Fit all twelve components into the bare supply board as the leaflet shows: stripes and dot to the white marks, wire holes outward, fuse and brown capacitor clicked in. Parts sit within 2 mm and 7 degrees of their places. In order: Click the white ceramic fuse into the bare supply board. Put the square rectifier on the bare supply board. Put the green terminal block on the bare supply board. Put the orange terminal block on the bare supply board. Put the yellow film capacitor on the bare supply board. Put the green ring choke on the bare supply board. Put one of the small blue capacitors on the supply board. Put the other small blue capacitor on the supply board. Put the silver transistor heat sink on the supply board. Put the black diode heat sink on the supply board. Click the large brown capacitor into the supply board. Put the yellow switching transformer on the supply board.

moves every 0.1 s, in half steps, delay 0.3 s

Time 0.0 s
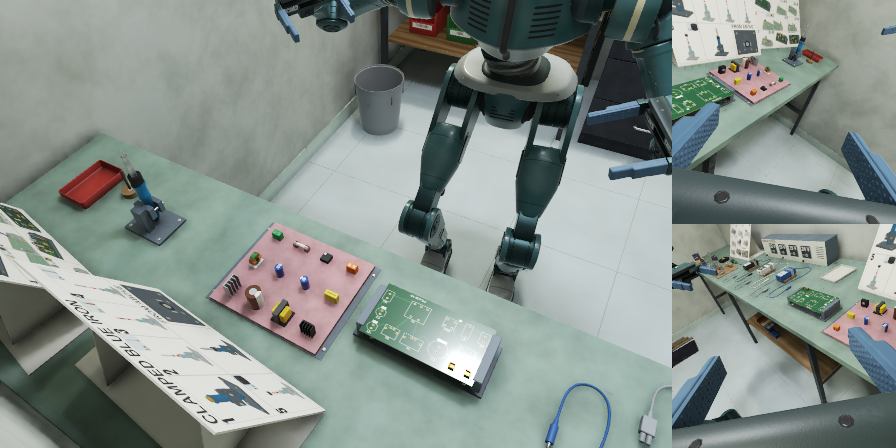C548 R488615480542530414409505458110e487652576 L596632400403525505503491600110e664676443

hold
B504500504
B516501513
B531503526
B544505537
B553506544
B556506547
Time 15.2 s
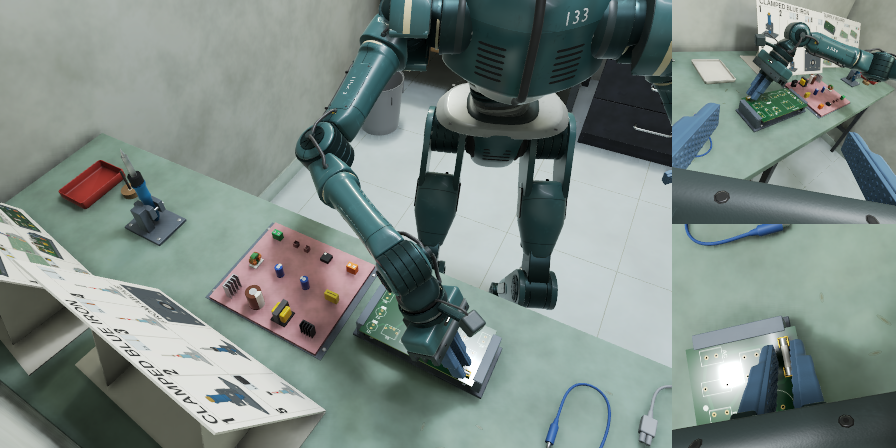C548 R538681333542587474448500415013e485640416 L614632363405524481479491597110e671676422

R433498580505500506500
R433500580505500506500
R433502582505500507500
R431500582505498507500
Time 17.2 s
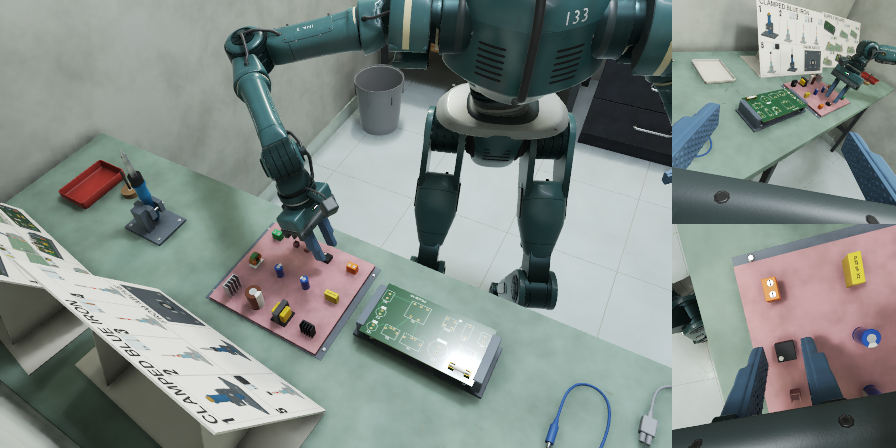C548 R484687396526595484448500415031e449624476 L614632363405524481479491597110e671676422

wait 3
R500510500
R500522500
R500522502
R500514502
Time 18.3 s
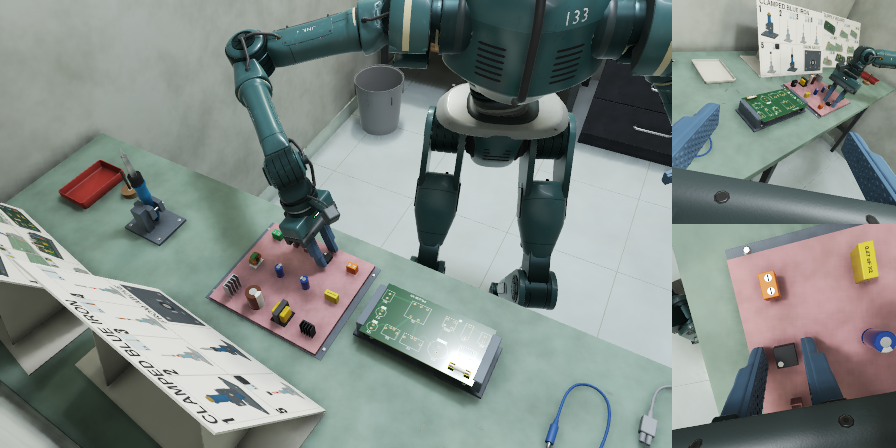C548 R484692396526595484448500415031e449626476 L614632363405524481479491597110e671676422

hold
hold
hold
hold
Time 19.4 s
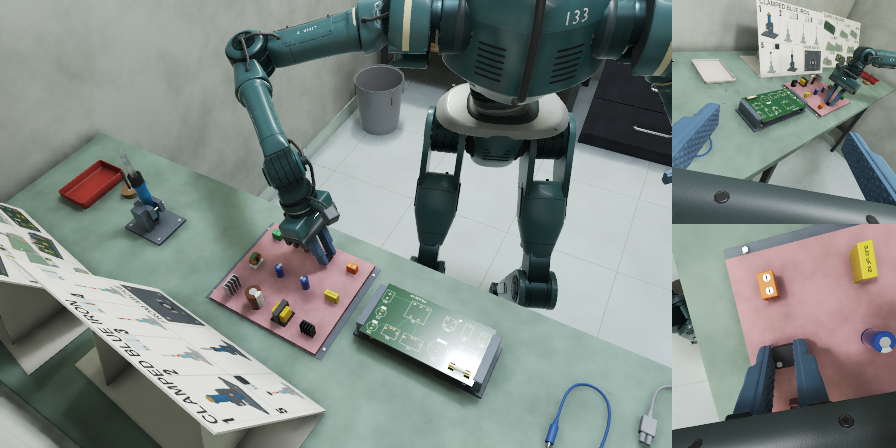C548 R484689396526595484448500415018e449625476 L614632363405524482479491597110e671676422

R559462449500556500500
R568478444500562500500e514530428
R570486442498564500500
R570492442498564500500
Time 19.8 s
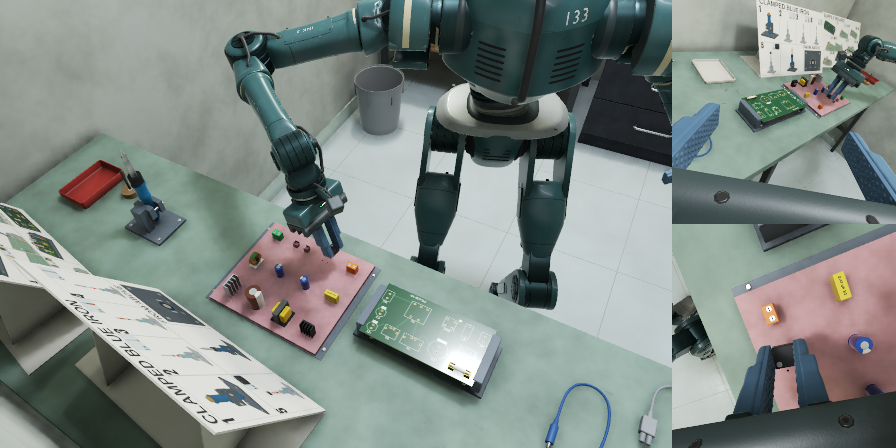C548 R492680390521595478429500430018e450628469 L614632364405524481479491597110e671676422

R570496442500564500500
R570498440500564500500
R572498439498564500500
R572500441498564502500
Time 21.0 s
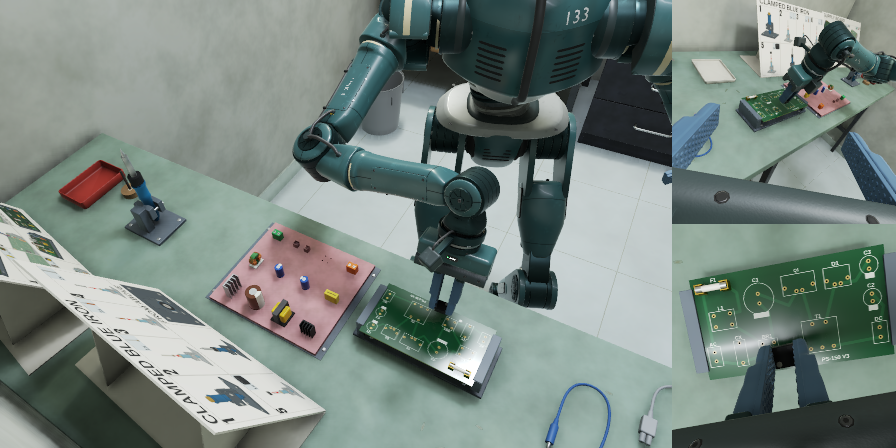C548 R535678354484595474413500550018e489643416 L615632363405525481479491597110e671676422

R502510500
hold
hold
hold
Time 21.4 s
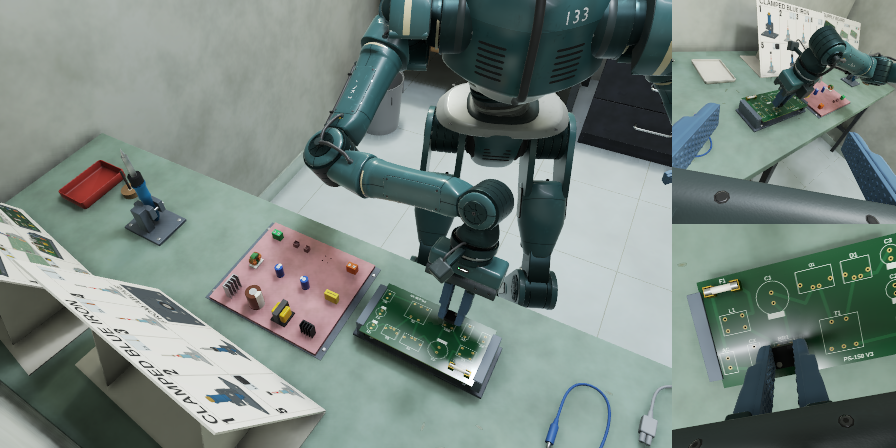C548 R537681353484595475415499552018e490644415 L614632363405525481479491597110e671676422

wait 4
R500506500
R500510502
R500512502
R500510500
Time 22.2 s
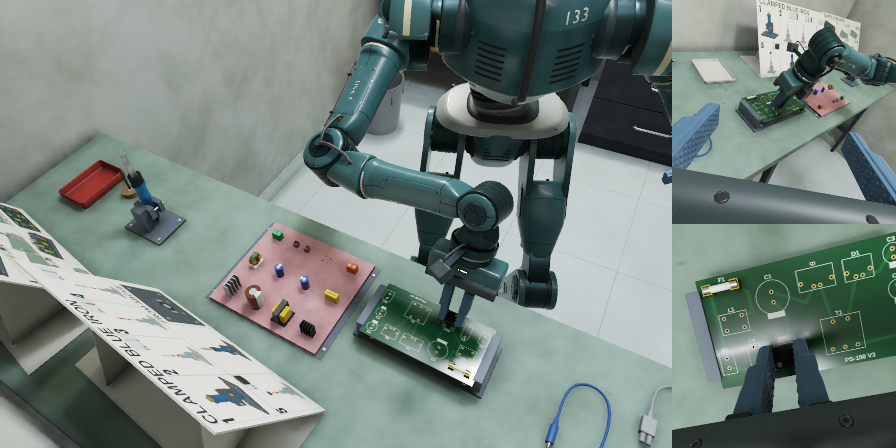C548 R537682353484595474414500552018e490644415 L614632363405524482479491597110e671676422

R500508500
R500506500
R500506500
R500508500
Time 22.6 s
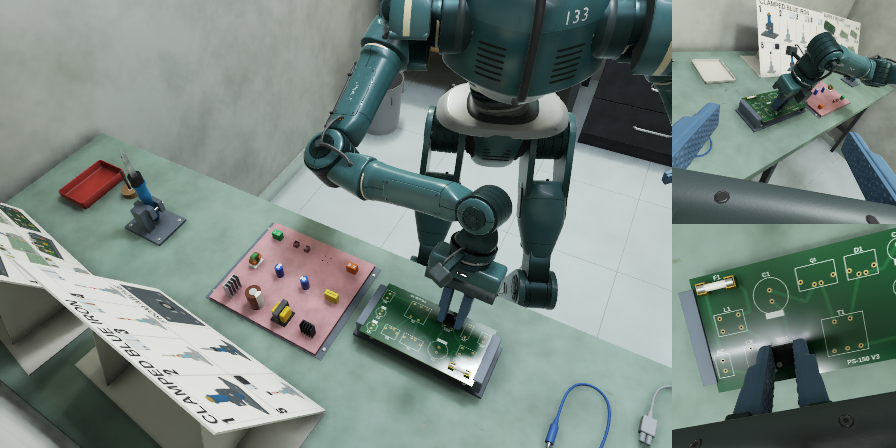C548 R537684353484595474414500552018e490645416 L614632363405524482479491597110e671676422

hold
hold
R500502500500500500510
R500502500500500500506
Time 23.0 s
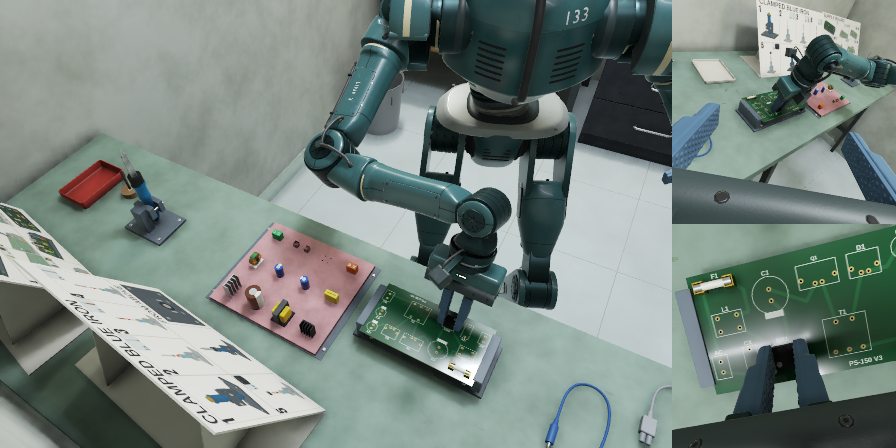C548 R537685353484595474414500552018e490645416 L614632364405524481479491597110e671676422

hold
hold
R496490502
R493470507
R476464519500492500500
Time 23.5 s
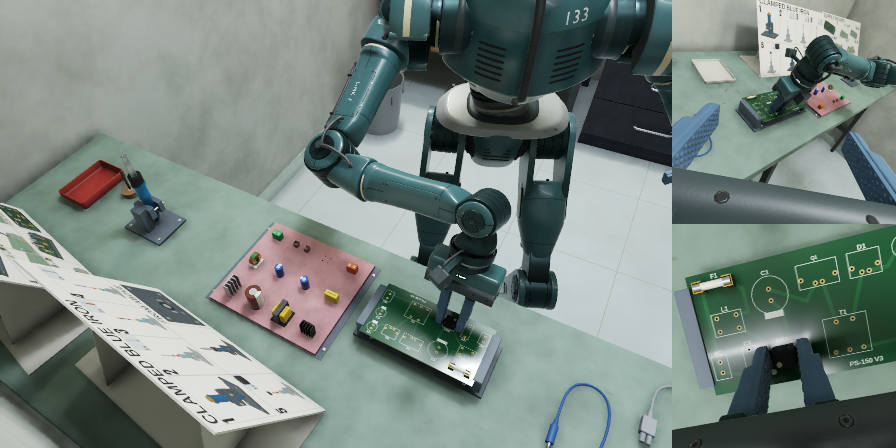C548 R537685353484595474414500552024e490646416 L614632363405524482479491597110e671676422

R448476538500478500500
R428490553500466500500
R422498559500458500500
R424500559502452500500
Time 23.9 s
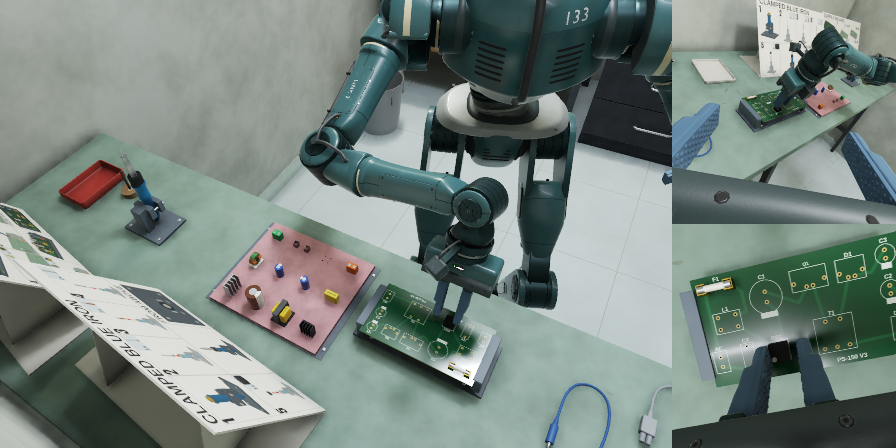C548 R533679356485595473412500548024e483643420 L615632363405524482479491597110e671676422

R422502559502450500500
R420502558502450500500
R424502557502452500500
R424500559500452500500
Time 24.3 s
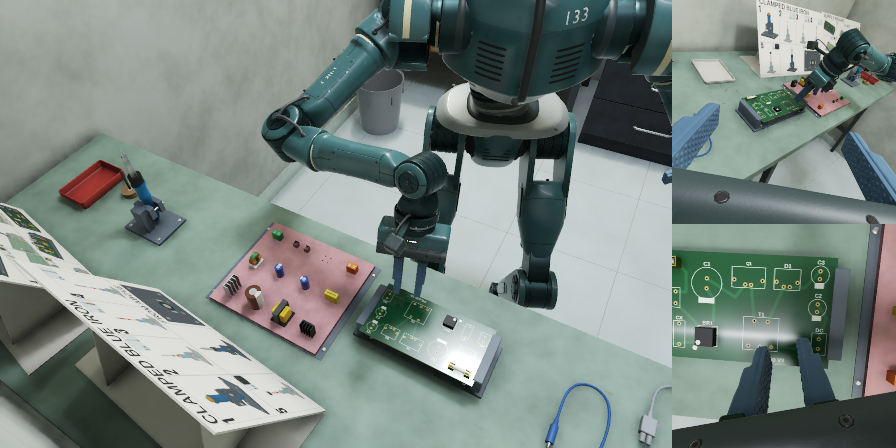C548 R513679370496595469401500511024e463640440 L615632363405524482479491597110e671676422

R422500559500450498500
R422500559502450498500
R424500557502452500500
R422500557500450500500
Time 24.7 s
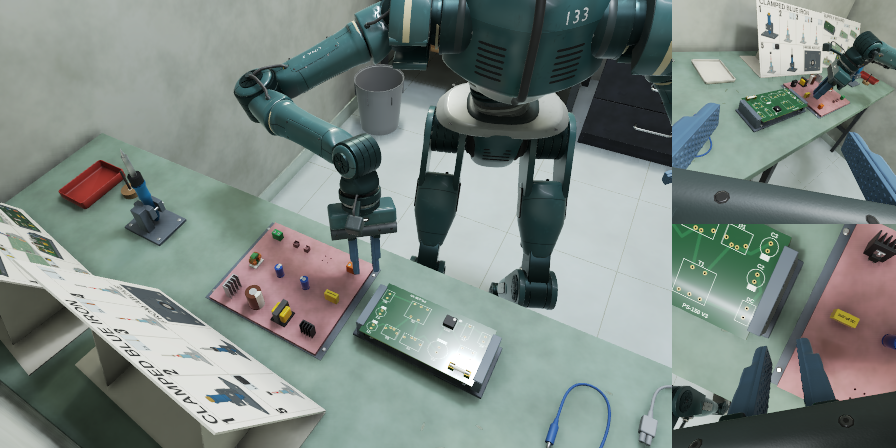C548 R496679383508595469403500474024e452630463 L614632363405524482479491597110e670676422

R422502559500450500500
R422502559500450500500
R424500557500450500500
R428504555500456500500
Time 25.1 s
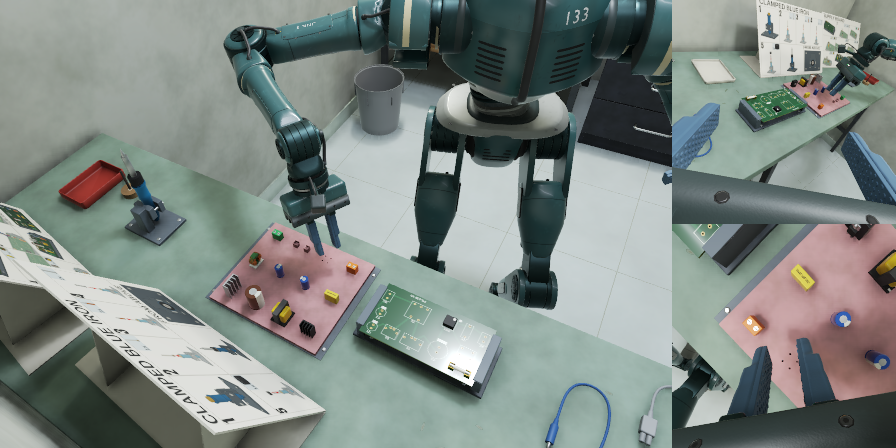C548 R481679394518595474417500445024e449619482 L614632363405524482479491597110e670676422

R437510550500464500500
R452516538502476500500
R467520526502486500500
R482520514
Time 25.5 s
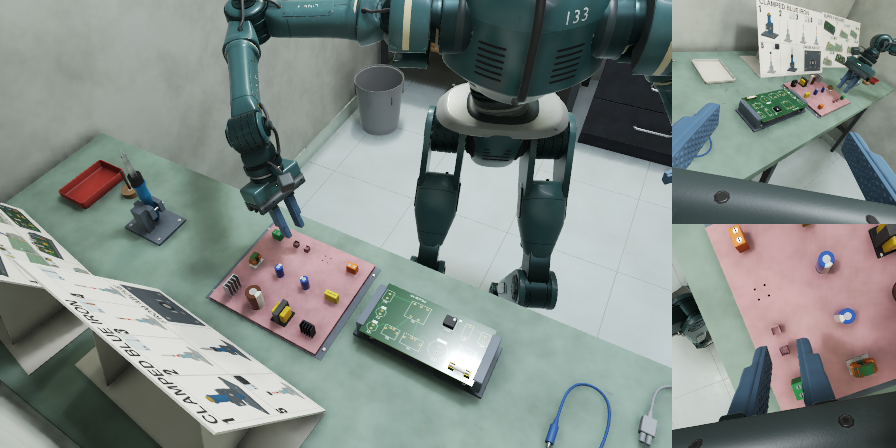C548 R465679406525595480440499420024e450611491 L614632364405524482479491597110e670676422

R491518507500498500500
R496514502
R500512500
hold
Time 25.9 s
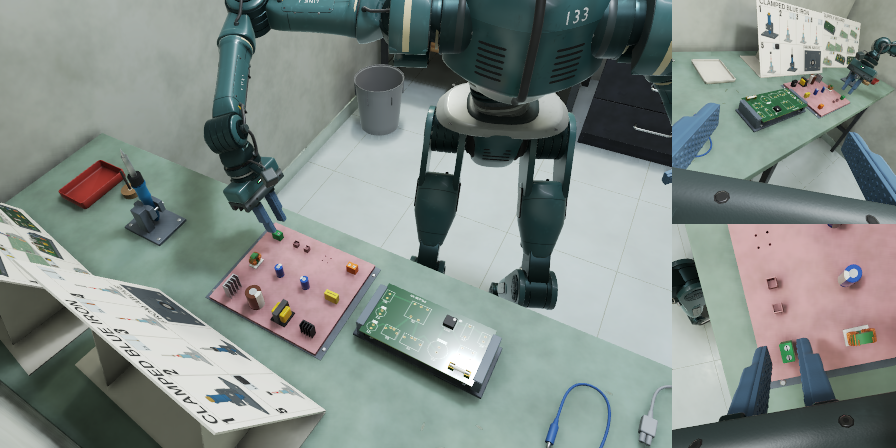C548 R458684411528595483448500415024e450610492 L614632363405524481479491597110e671676422

R500502500
hold
hold
hold
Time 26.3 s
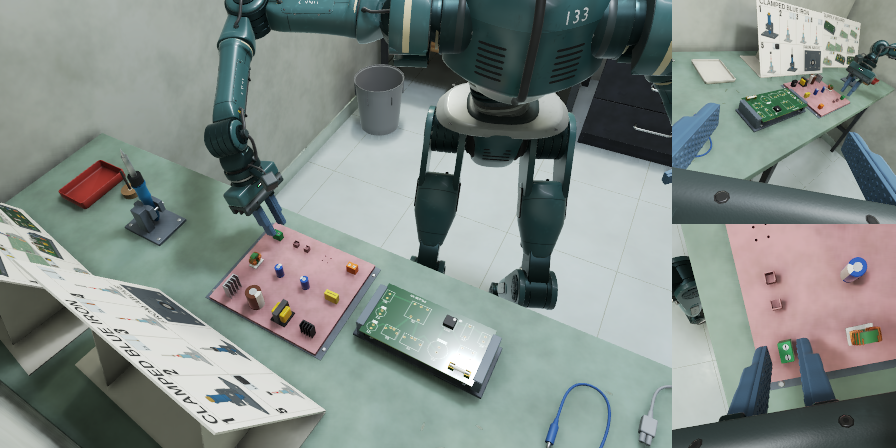C548 R458685411527595483448500415024e450610492 L614632363405524481479491597110e671676422

hold
R500512500
R500522500
R500522500
R500516500
R500512500
R500508500
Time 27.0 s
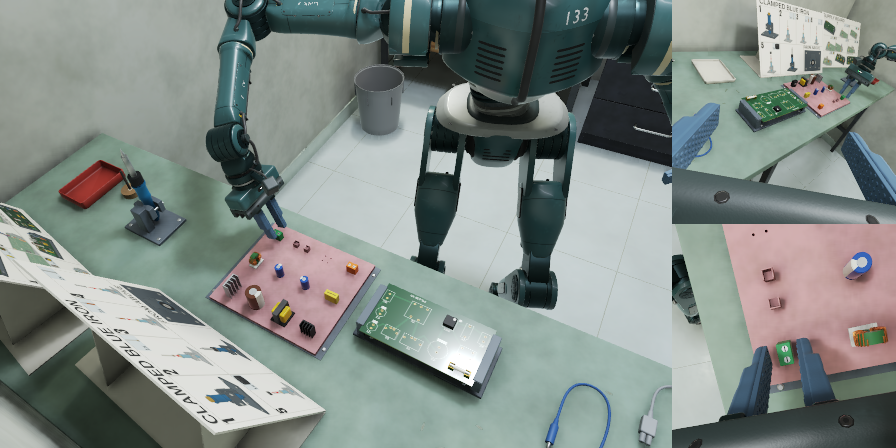C548 R458689411527595483448500415024e450611491 L614632363405525481479491597110e671676422

R500504500
hold
R500500500500500500476
hold
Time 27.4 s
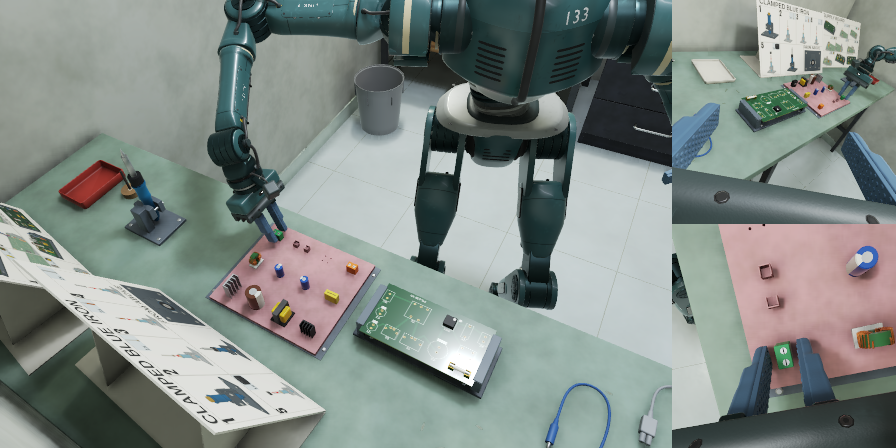C548 R458691411527595483448500415024e450612490 L614632363405524481479491597110e671676422

hold
hold
hold
hold
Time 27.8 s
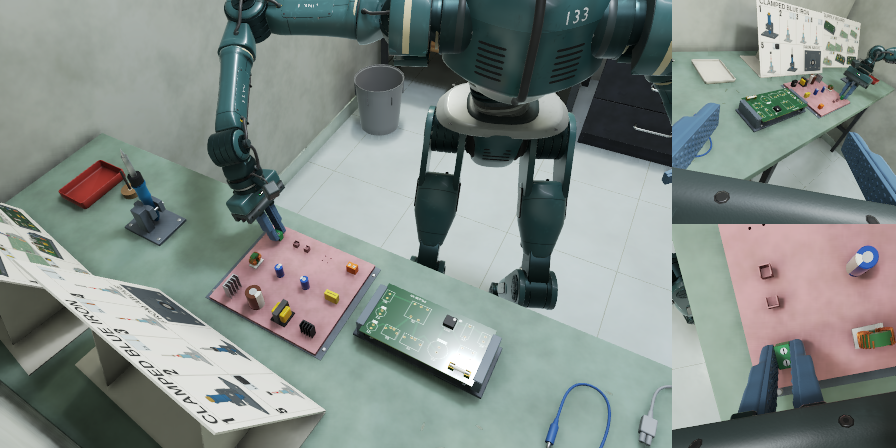C548 R458691411527595483448500415012e450612490 L614632363405524481479491597110e671676422

R500490500
R502478500
R509462493500504500500
R522448481500510500500
R544450467500520500500
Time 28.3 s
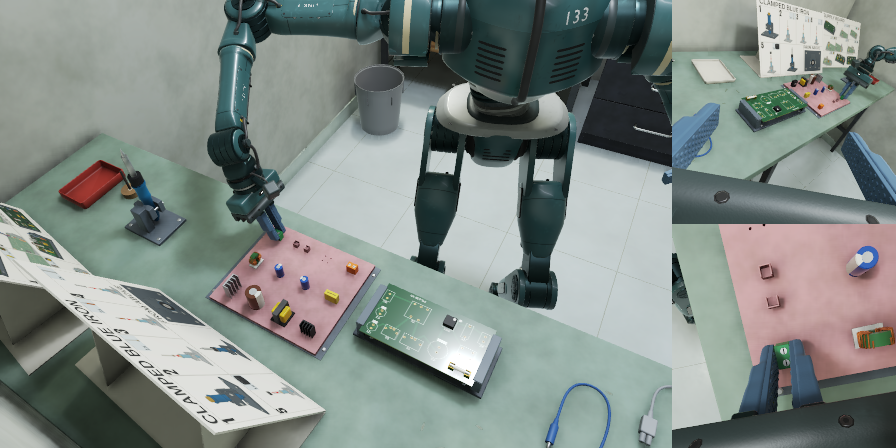C548 R458689411527595483448500415012e450611491 L614632363405524482479491597110e671676422

R565460452500532500500
R574472443500538500500
R578484441498540500500
R580492440498542500500
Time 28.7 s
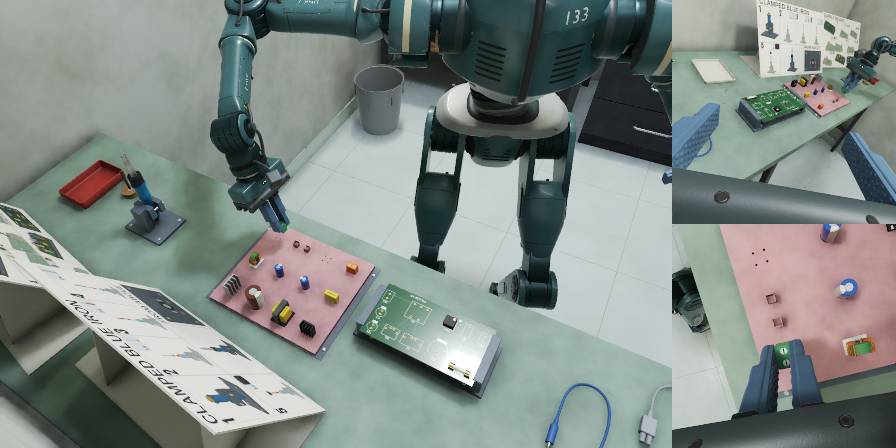C548 R466679406525595480438500421012e450612489 L614632364405524481479491597110e671676422

R580496440498544500500e500548432
R580498440500544500500e505550421
R580500440500544500500e514550408
R582500442500544500500
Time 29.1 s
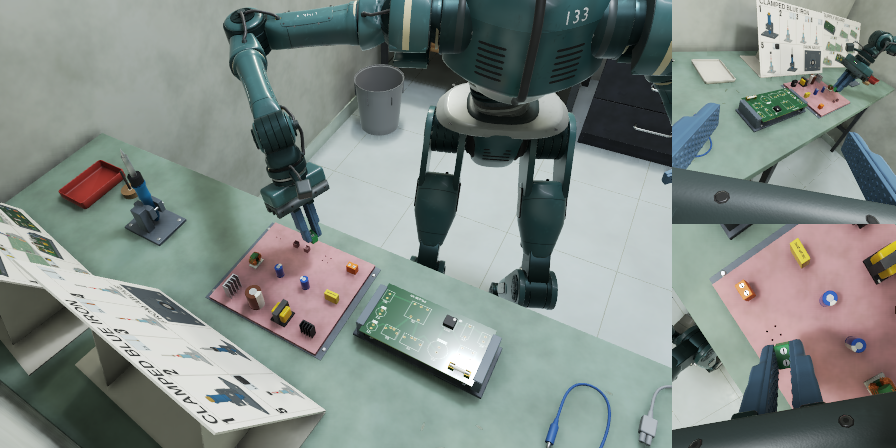C548 R483676393518595473417500444012e449622477 L614632364405525481479491597110e671676422

R580500442498544500500
R580500440498544500500
R580500440498542500500
R578500443500542500500
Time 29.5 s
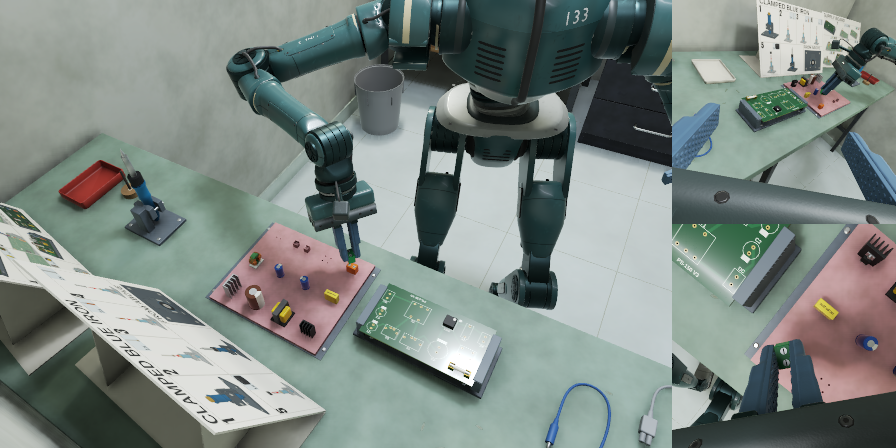C548 R501676381508595469404500473012e454633456 L614632363405525481479491597110e671676422

R578498443500542500500
R580498442498542500500
R580500442498542500500
R582500440498544500500
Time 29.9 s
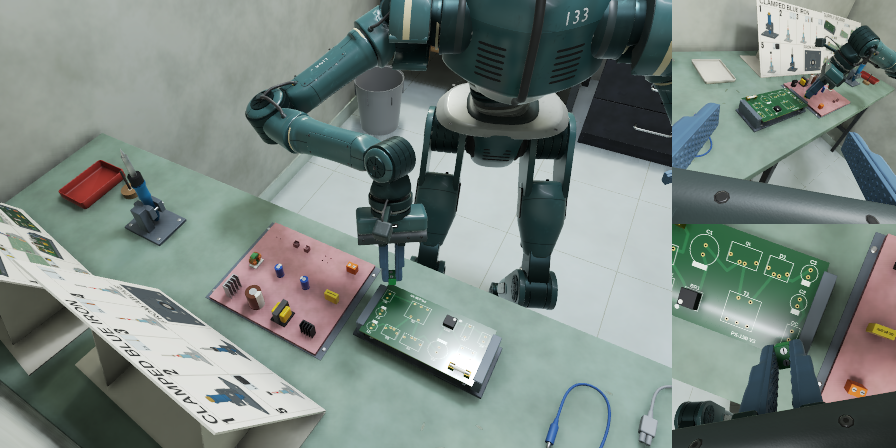C548 R518676368498595469400500506012e468640433 L614632363405525481479491597110e671676422

R578500443498542500500
R571500450498532500500
R561504457498522500500e569480456
R544510467498514500500e545474469
